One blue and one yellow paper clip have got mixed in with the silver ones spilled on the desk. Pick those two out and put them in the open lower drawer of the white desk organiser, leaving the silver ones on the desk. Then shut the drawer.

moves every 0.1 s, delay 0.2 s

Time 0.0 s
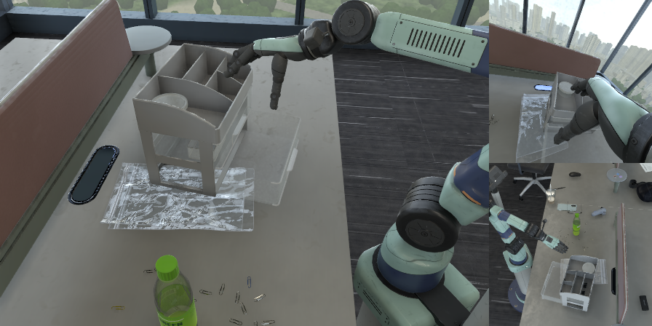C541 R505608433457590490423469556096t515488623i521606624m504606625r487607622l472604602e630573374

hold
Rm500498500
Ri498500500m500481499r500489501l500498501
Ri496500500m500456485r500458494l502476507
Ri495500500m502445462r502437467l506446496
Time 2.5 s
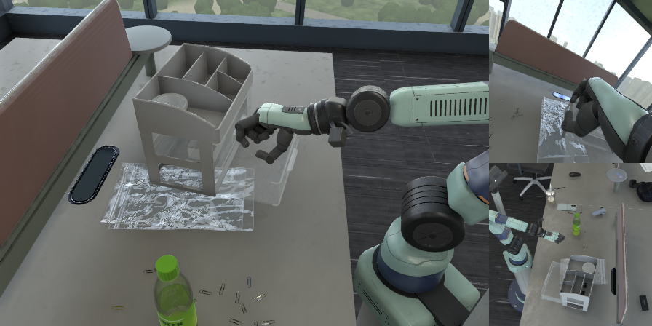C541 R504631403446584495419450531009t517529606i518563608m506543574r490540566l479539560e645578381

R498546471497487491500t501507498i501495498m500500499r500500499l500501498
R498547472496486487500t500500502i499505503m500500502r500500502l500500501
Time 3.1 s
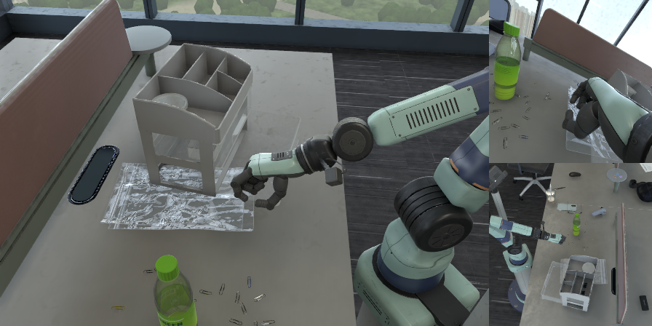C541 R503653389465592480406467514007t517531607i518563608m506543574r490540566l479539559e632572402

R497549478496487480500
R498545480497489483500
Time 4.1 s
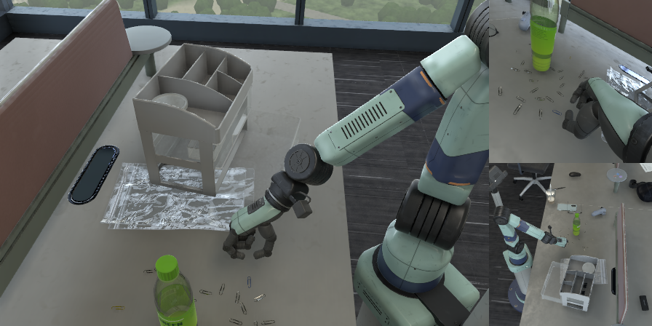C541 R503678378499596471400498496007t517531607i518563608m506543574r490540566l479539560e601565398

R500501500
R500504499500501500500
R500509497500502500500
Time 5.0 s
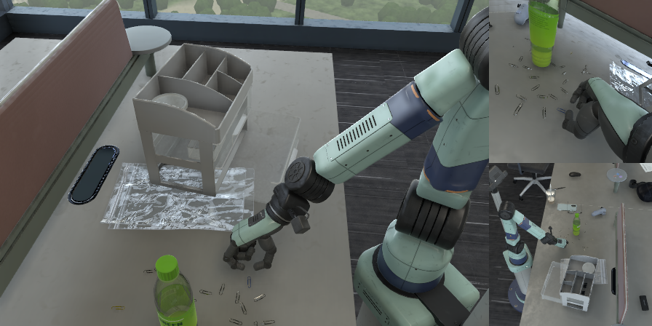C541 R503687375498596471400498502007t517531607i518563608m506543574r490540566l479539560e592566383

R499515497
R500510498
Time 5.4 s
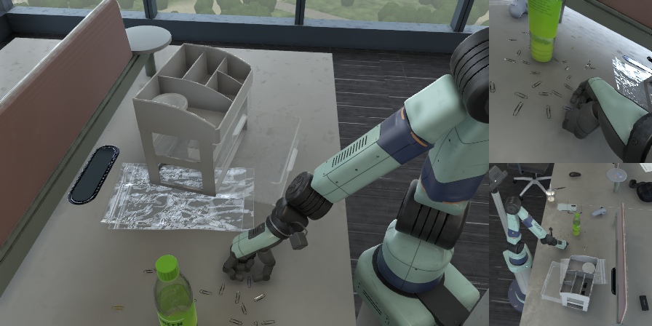C541 R503693374496596471400497505007t517531607i518563608m506543574r490540566l479539560e586568372

hold
Rt500499500
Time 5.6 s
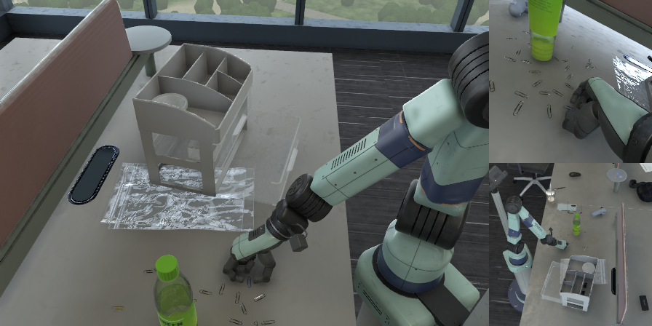C541 R503693374496596471400497505007t517531606i518563608m506543574r490540566l479539560e585568371

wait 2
R500502500
R500503500
hold
R500503499t500499502
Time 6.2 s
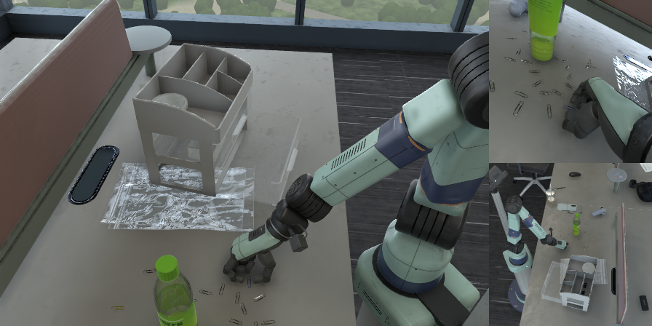C541 R503693374496596471400497505007t517531605i518563608m506543574r490540566l479539560e585569371

hold
hold
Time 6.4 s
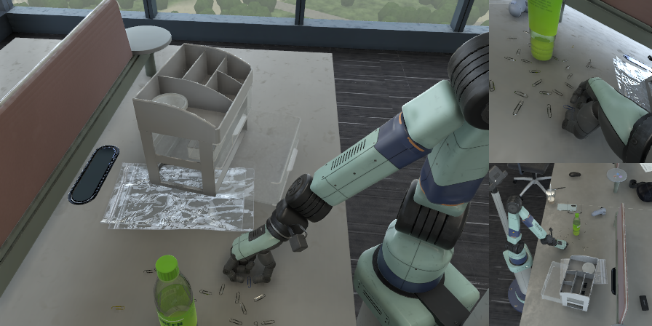C541 R503693374496596471400497505007t518531605i518563608m506543574r490540566l479539560e585569371

hold
Rt500504501i501495500
hold
Ri501495500
Ri500495500
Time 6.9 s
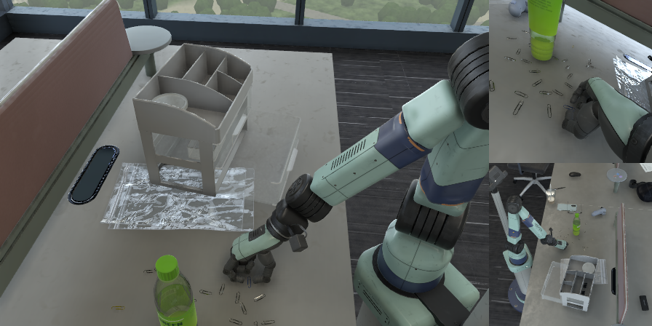C541 R503693374496596471400497505004t518533605i518561608m506543574r490540566l479539560e585569371

Rt499501501
Rt499497501i500496500
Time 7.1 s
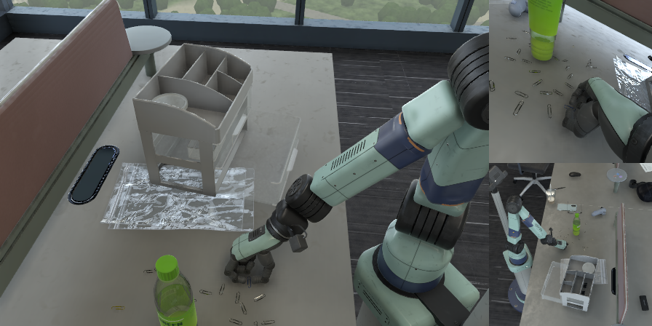C541 R503693374496596471400497505001t518535605i519558607m506543574r490540566l479539560e585569370

Ri500496500
Rt500499501i500500501
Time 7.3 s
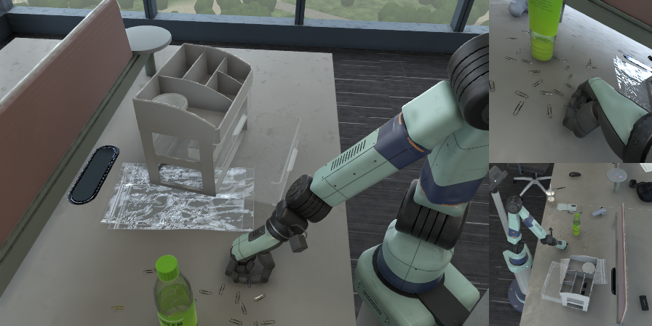C541 R503693374496596471400497505000t518536605i519555607m506543574r490540566l479539560e585569370

Rt500501501i500500499m500500498r500500498l500500498
Rm500500497r500500497
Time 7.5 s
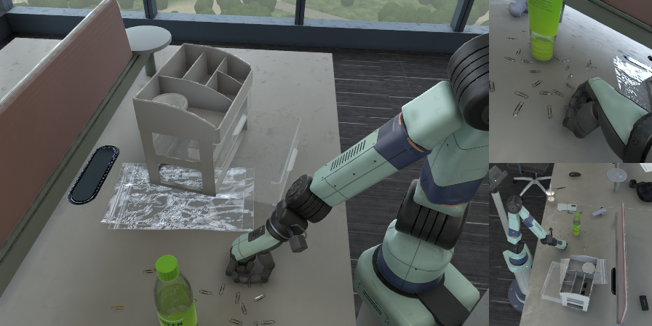C541 R502693374496596471400497505000t518534605i519554607m506543574r490540566l479539560e584569370

R500502500i500499500m500500497r500500497l501500497
R500500500m500500497r500500497
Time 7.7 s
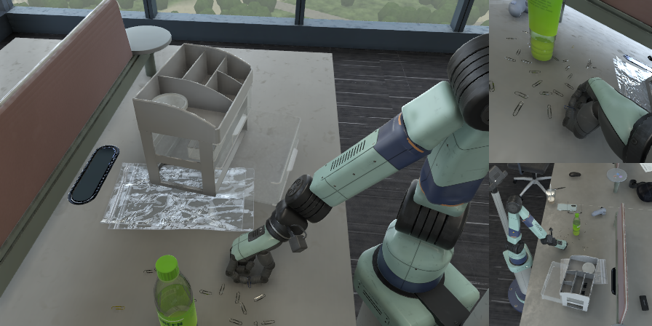C541 R503693374496596471400497505000t518535605i519554607m506543573r490540565l479539559e585569370

R500495501
R501489503t499502500i500498499m500500498r500501498l500501499
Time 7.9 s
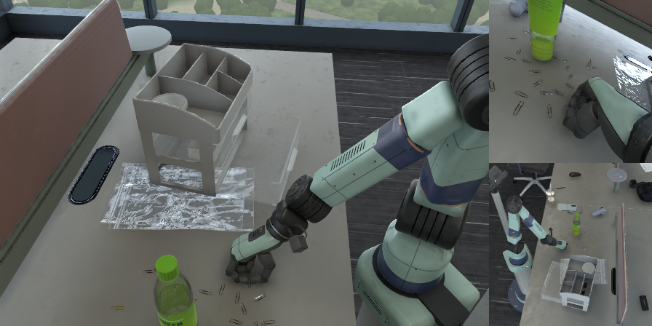C541 R503693374496596471400497505000t518536605i519554607m506543571r490540563l479539557e585569370

R501479506
R502471509i500498499l500501499
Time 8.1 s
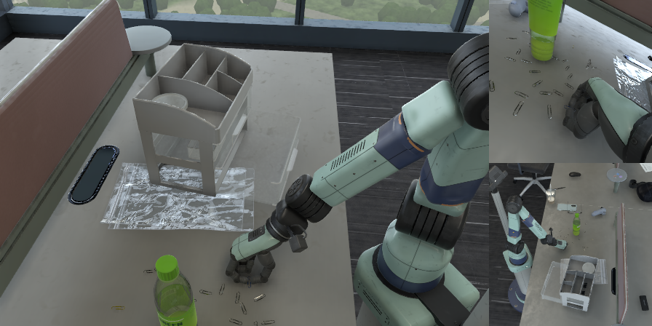C541 R503693374496596471400497505000t518535606i519554607m506544570r490540562l479539556e586568372

R502469510m500500499
R501472510
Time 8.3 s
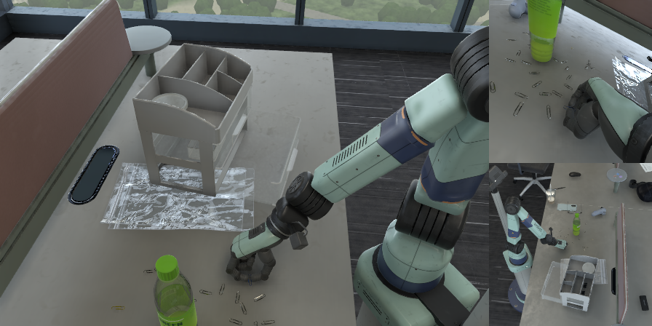C541 R503690375496596471400497505000t517535606i519554607m506544569r490541561l479540555e591566380

R499480508t501503499
R499488505
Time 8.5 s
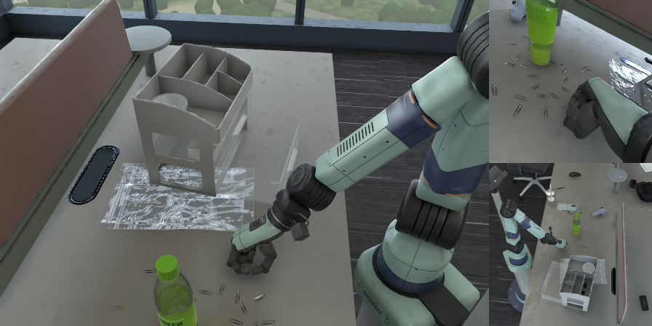C541 R504685376496595471400498505000t517535606i519554607m506544568r490541561l479540555e597565391

hold
hold
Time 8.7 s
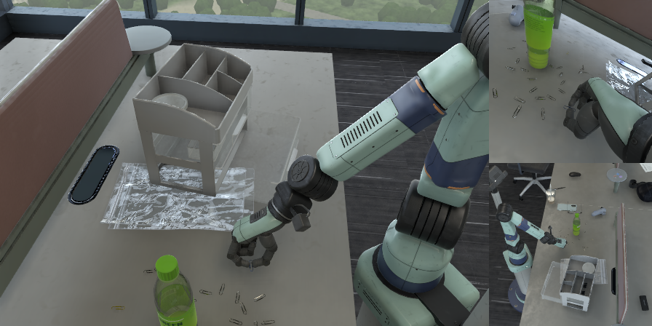C541 R503681377496595471400497505000t517535606i519554607m506544568r490541561l479540555e599565396

hold
hold
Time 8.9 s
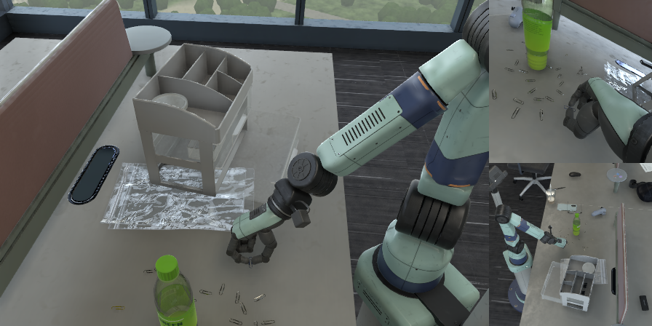C541 R503681378496596471400497505000t518535606i519554607m506544568r490541561l479540555e600565396

hold
R499498503502499502500
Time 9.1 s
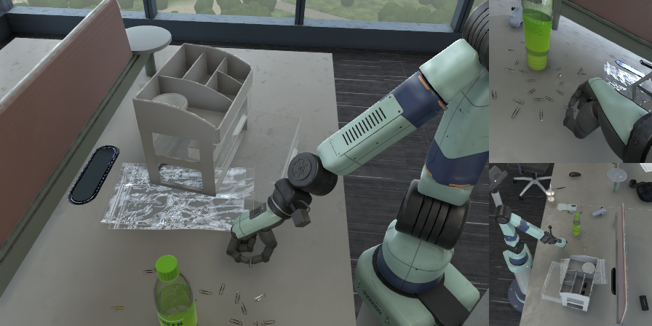C541 R503681378496596471400497505000t518535606i519554607m506544568r490541561l479540555e600565397

R498496507504498505500
R497494511506497507500e508502522
R495490513507497510500
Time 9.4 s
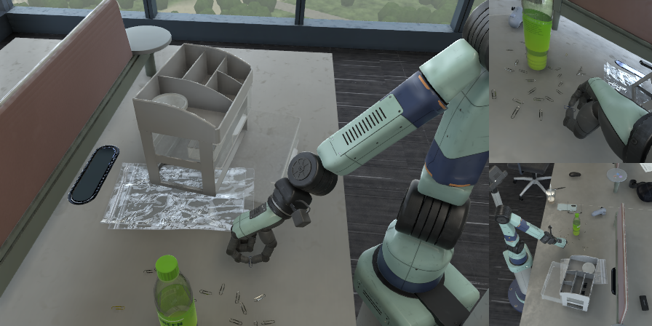C541 R503680379494596472400495504000t518535606i519554607m506544568r490541561l479540555e601565398

R495491514507496510500e510514579
R497494514507496509500e507522595
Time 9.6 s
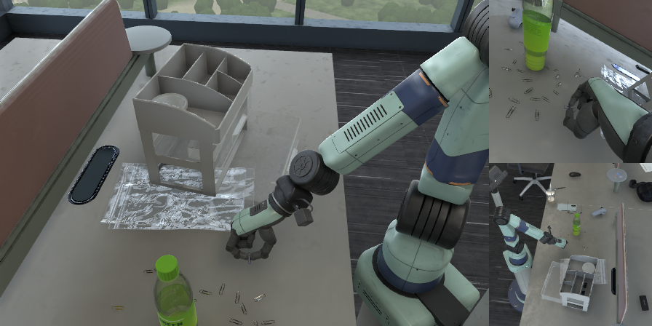C541 R502679381490596475400491502000t518535606i519554607m506544568r490541561l479540555e602565402

R497497517509495509500e504530597
R495493527514492515500e510539595
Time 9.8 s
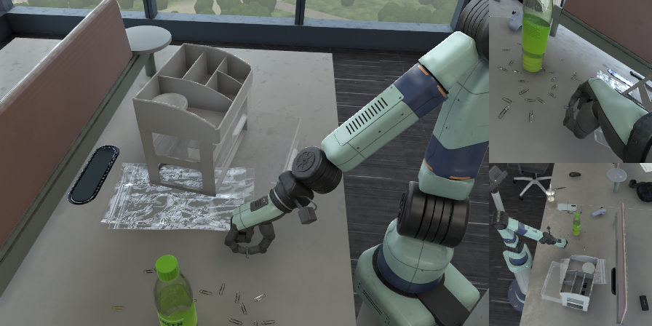C541 R501677383485597479401485499000t518535606i519554607m506544568r490541561l479540555e604568416

R491486538519489522500i500499500
R489481548524486525500
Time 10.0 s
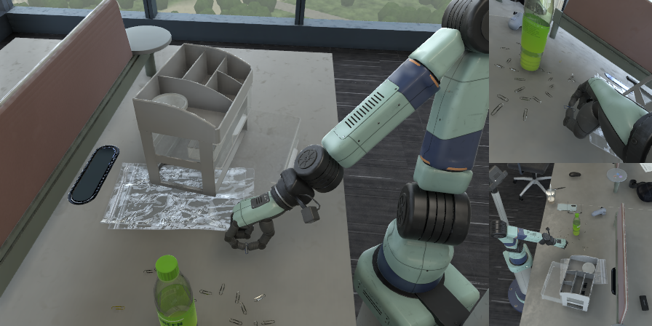C541 R501677386481597484402480495000t518535606i519554607m506544568r490541561l479540555e605573431

R488479554526483524500
R490480559529480519500
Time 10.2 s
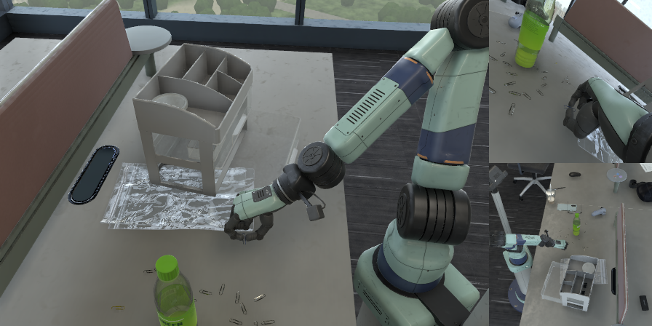C541 R498674394469595493406468485000t518536606i519554608m506544568r490541561l479540555e608581445

R493482564530478514500
R497484568532476508500
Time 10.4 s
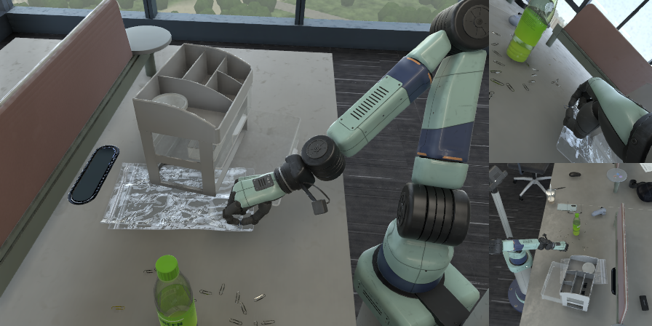C541 R496671403458591503413460471000t518536606i519554608m506544568r490541561l479540555e614586451

R502486571532475503500
R508489573531475498500e520488473
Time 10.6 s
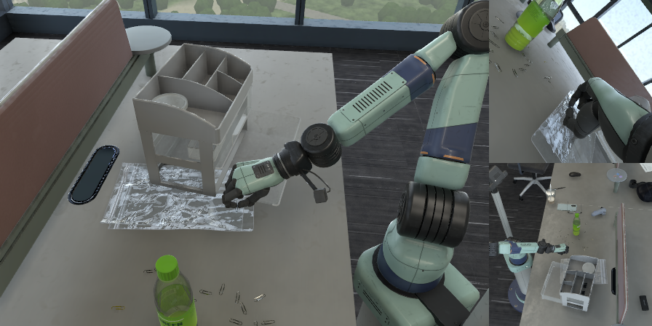C541 R495668413451586512420461454000t518536606i519554608m506544568r490541561l479540555e620587450

R514493573527475495500e513489477
R519499571523476492500e507493487
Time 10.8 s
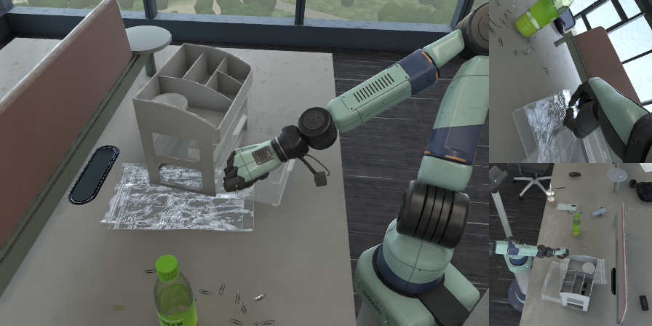C541 R495666425448583520428471437000t518536606i519554608m506544568r490541561l479540555e624586446

R522506565518478492500e503501499
R521515554512481492500
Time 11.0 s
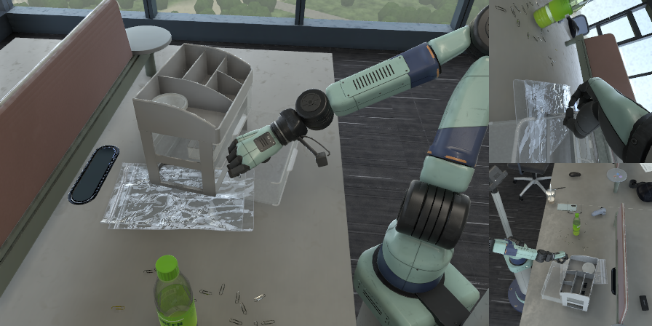C541 R498665436448582525436482425000t518536606i519554608m506544568r490541561l479540555e626584443

R517524541508485494500
R510534526504490496500
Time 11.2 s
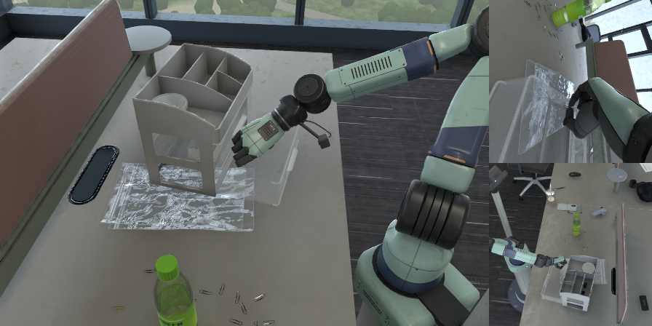C541 R501666446449582526445492417000t518536606i519554608m506544568r490541561l479540555e626585444

R505541514502494498500
R502543505
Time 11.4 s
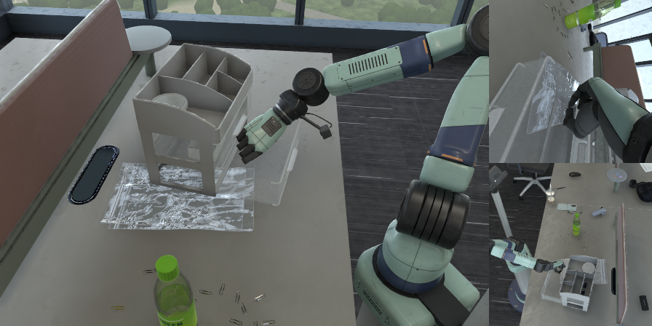C541 R503671451449582525450496413000t518536606i519554608m506544568r490541561l479540555e626588448

R500540501
R500534499
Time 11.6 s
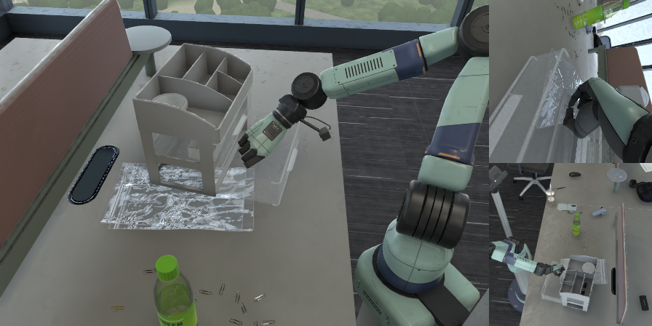C541 R504678453449583524453496412000t518536606i519554608m506544568r490541561l479540555e625592453

R499526498
R500517499
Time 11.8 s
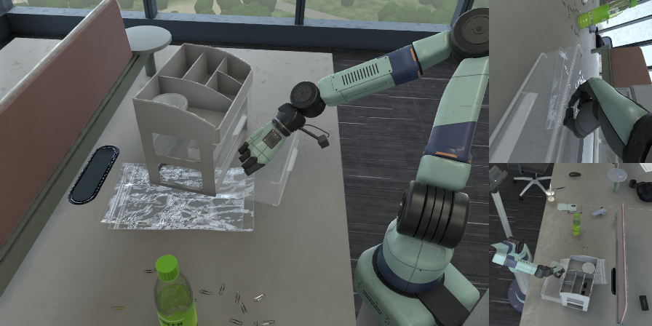C541 R504684452449583524453496412000t518536606i519554608m506544568r490541561l479540555e624595457

R500510499t500502499
Rt500501500i500499500
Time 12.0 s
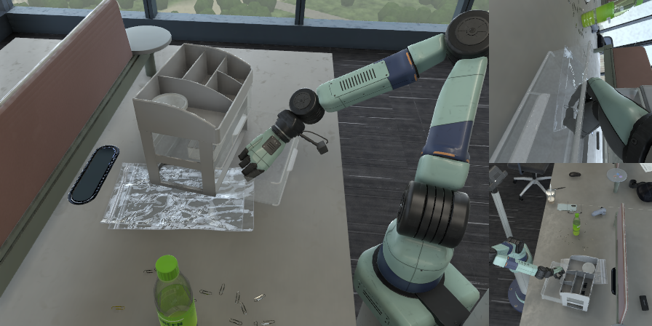C541 R503687452449583524453496412000t518536606i519554608m506544568r490541561l479540555e623596459

Rt500498500i500502500
Rt500496502i499504500
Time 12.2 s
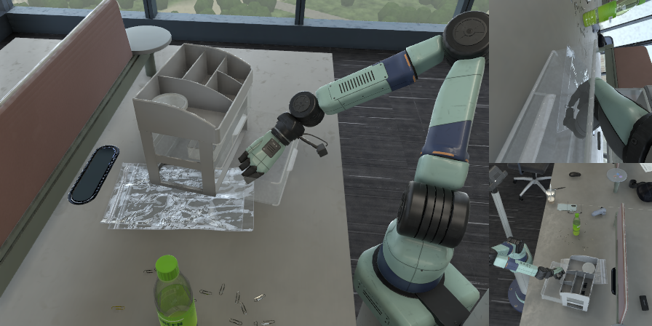C541 R504688452449583524453496412000t518536606i519554608m506544568r490541561l479540555e623597460

Rt500493500i499509500m500500501r500500501
Rt500497500m500500502r500500502l500500502
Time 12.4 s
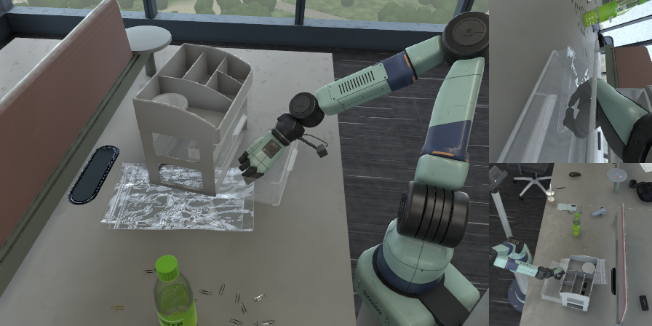C541 R504688452449583524453496412000t518534607i519556608m506544568r490541561l479540555e623597460

Rt500499499m500499503l500499503
Rm500500504r500500502l500498503
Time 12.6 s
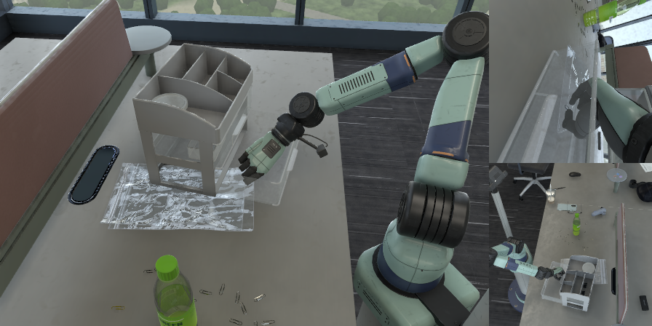C541 R504688452449583524453496412007t518531607i518562608m506543569r491541562l479540555e623597460

Ri500500499m500500504r500500502l500499502
Rl500500502
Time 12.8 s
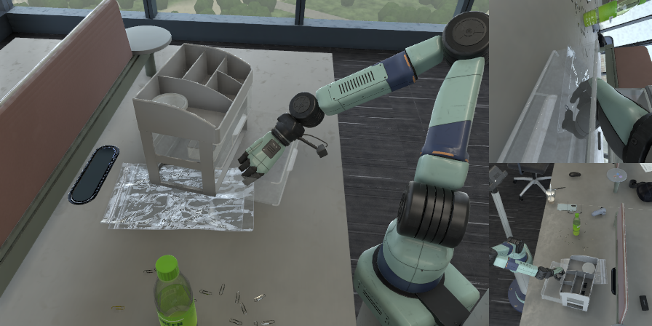C541 R504688452449583524453496412007t518531606i518563608m506543571r490541563l479539558e623597460

Rr499500502
hold
Rr500499501
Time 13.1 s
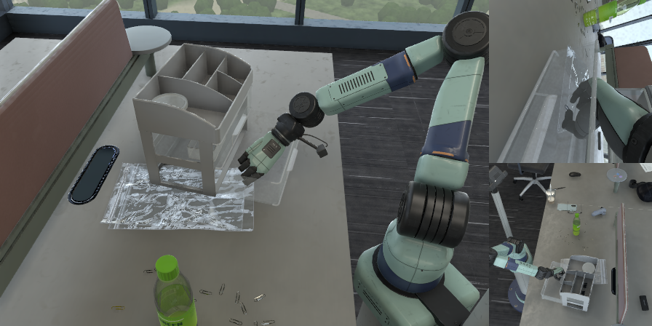C541 R504688452449583524453496412007t518531606i518563608m506543574r490541565l478539560e623597460

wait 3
Re494492494
Re489484488
Re483477483
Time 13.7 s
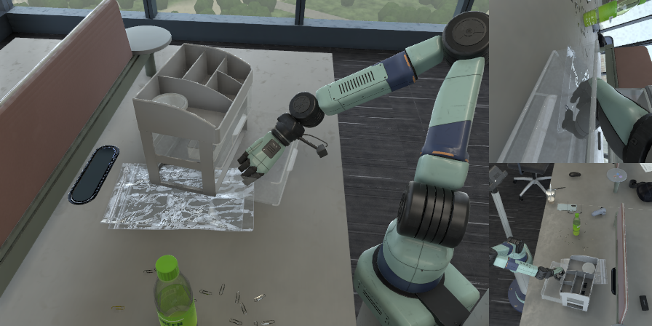C541 R504688452449583524453496412007t518531606i518563608m506543574r490540566l478539560e622597459

Re480475480
Re479475478
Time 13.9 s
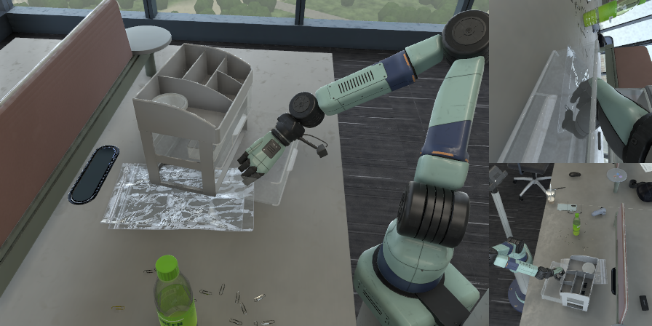C541 R504688452449583524453496412007t518531606i518563608m506543574r490540566l478539560e620593457

Re477475477
R500499501e479478478
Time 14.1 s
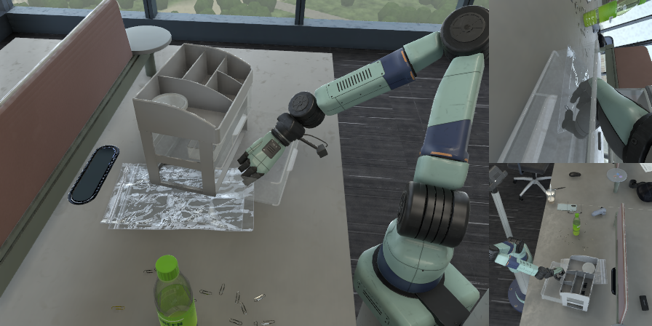C541 R504688452449583524453496412007t518531606i518563608m506543574r490540566l478539560e617589454

R500495501e487484482
R500489501e496488485
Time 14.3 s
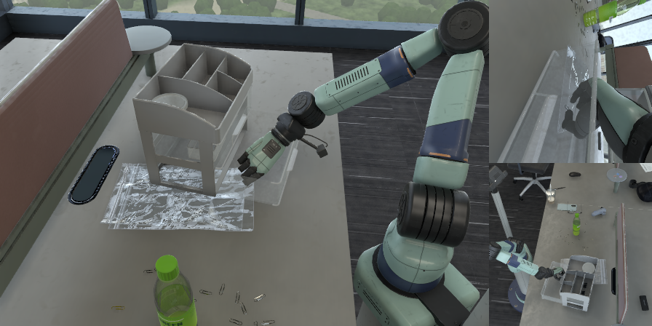C541 R504688452449583524453496412007t518531606i518563608m506543574r490540566l478539560e614586450

R500480500
R501470500
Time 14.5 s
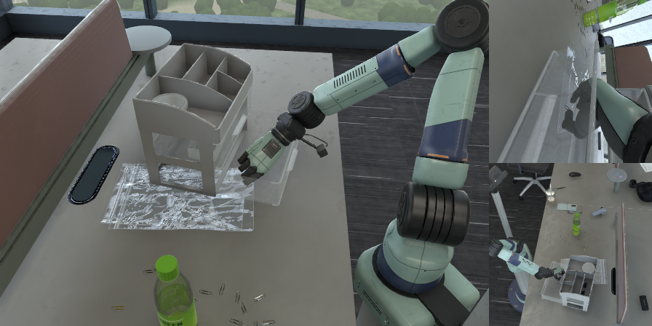C541 R504688452449583524453496412007t518531606i518563608m506543574r490540566l478539560e612584448

R501459500
R501451499500501500500e503475454
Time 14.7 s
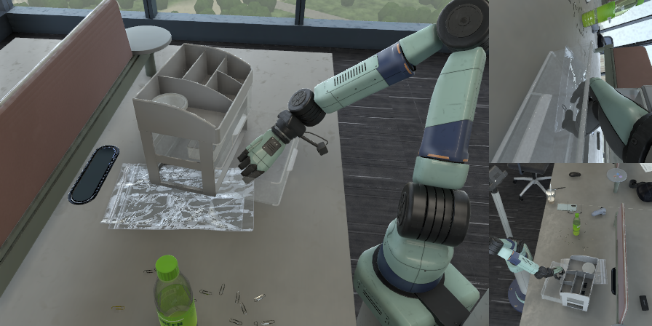C541 R504685452449583524453496412007t518531606i518563608m506543574r490540566l478539560e613582445

R501445493499504500500e501472443
R500445486498506500500e499471435
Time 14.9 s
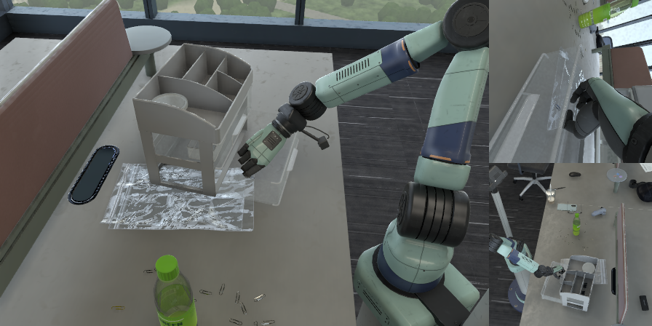C541 R504678452449583524452496412007t518531606i518563608m506543574r490540566l478539560e614578438

R499450479496508500500e497475433
R497457474495509501500
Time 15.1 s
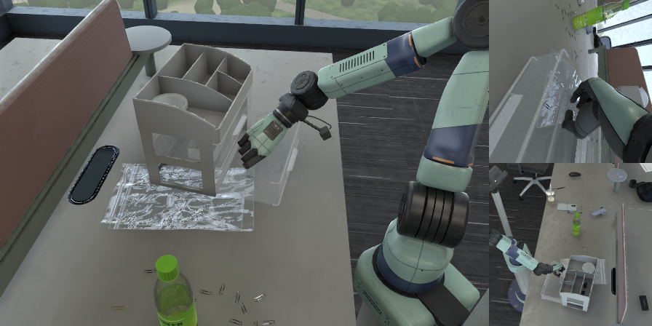C541 R504669451450583525451496413007t518531606i518563608m506543574r490540566l478539560e614573428

R495463469493510501500e503487446
R492464461491510503500e517495463
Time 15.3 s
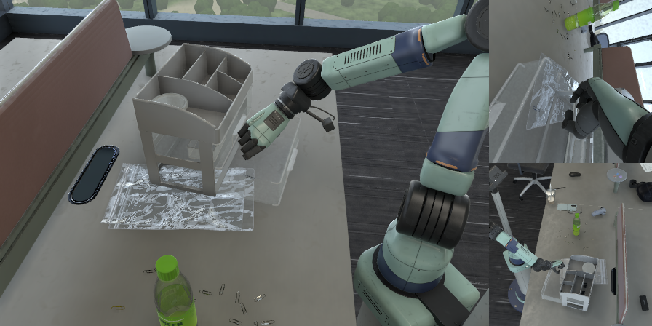C541 R504661448451583525447495415007t518531606i518563608m506543574r490540566l478539560e613569418

R488465452489510505500e529503482
R483467444487508506500
